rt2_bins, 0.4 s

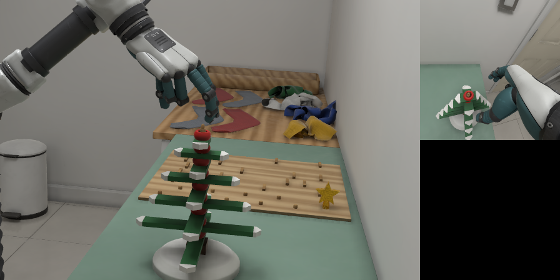R 546 -539 306, 27 21 -94, 63 -78 0, 86, tips 15 -3 124, 23 97 125, 6 99 125, -10 41 65, -22 39 59. Base. Camera 378 -1461 513, 21 94 -27, 98 -21 5

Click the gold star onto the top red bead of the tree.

0 131 131 133 127 128 74 131 128 139 128 128 118 128 128 117 128 128 128 128 128 128 128 128 128 128
